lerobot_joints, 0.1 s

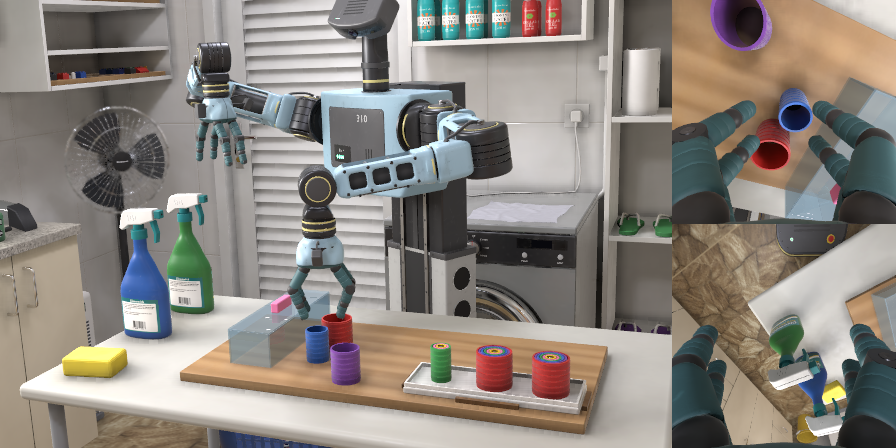R joints 113 52 -83 118 114 -105 -20, 373 -171 1168, 0 0 -100, 0 100 0, 112, tips 19 -66 131, 19 66 131, -19 66 131, -19 -66 131. L joints 87 66 -95 99 -93 82 -7, 476 333 948, 0 1 -100, 76 -65 0, 48, tips 19 32 131, 19 -32 131, -19 -32 131, -19 32 131. Torso joints 735. Base. Camera 1339 1514 1414, -59 -78 -21, -79 61 -4
{"right_j1.pos": 112.6, "right_j2.pos": 52.1, "right_j3.pos": -83.1, "right_j4.pos": 117.6, "right_j5.pos": 114.5, "right_j6.pos": -104.9, "right_j7.pos": -20.4, "right_grip.pos": 100, "right_thumb_x.pos": 18.6, "right_thumb_y.pos": -65.9, "right_thumb_z.pos": 131.1, "right_index_x.pos": 18.6, "right_index_y.pos": 65.7, "right_index_z.pos": 131.2, "right_middle_x.pos": -18.6, "right_middle_y.pos": 65.7, "right_middle_z.pos": 131.2, "right_ring_x.pos": -18.6, "right_ring_y.pos": -65.7, "right_ring_z.pos": 131.2, "left_j1.pos": 87.0, "left_j2.pos": 66.0, "left_j3.pos": -95.5, "left_j4.pos": 99.5, "left_j5.pos": -93.0, "left_j6.pos": 82.1, "left_j7.pos": -7.0, "left_grip.pos": 43, "left_thumb_x.pos": 18.7, "left_thumb_y.pos": 32.4, "left_thumb_z.pos": 131.3, "left_index_x.pos": 18.6, "left_index_y.pos": -32.0, "left_index_z.pos": 130.7, "left_middle_x.pos": -18.6, "left_middle_y.pos": -31.6, "left_middle_z.pos": 131.3, "left_ring_x.pos": -18.6, "left_ring_y.pos": 32.3, "left_ring_z.pos": 131.3, "t1.pos": 735.1, "forward.pos": 0.0, "left.pos": 0.0, "turn_left.pos": 0.0}

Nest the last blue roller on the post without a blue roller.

{"right_j1.pos": 112.6, "right_j2.pos": 52.1, "right_j3.pos": -83.0, "right_j4.pos": 117.7, "right_j5.pos": 114.5, "right_j6.pos": -104.9, "right_j7.pos": -20.3, "right_grip.pos": 100, "right_thumb_x.pos": 18.6, "right_thumb_y.pos": -65.8, "right_thumb_z.pos": 131.2, "right_index_x.pos": 18.6, "right_index_y.pos": 65.7, "right_index_z.pos": 131.2, "right_middle_x.pos": -18.6, "right_middle_y.pos": 65.7, "right_middle_z.pos": 131.2, "right_ring_x.pos": -18.6, "right_ring_y.pos": -65.7, "right_ring_z.pos": 131.2, "left_j1.pos": 85.1, "left_j2.pos": 63.1, "left_j3.pos": -96.1, "left_j4.pos": 98.5, "left_j5.pos": -94.1, "left_j6.pos": 79.8, "left_j7.pos": -8.6, "left_grip.pos": 43, "left_thumb_x.pos": 18.1, "left_thumb_y.pos": 32.7, "left_thumb_z.pos": 130.5, "left_index_x.pos": 18.6, "left_index_y.pos": -32.2, "left_index_z.pos": 130.7, "left_middle_x.pos": -18.6, "left_middle_y.pos": -31.5, "left_middle_z.pos": 131.4, "left_ring_x.pos": -18.6, "left_ring_y.pos": 32.7, "left_ring_z.pos": 130.7, "t1.pos": 735.1, "forward.pos": 0.0, "left.pos": 0.0, "turn_left.pos": 0.0}
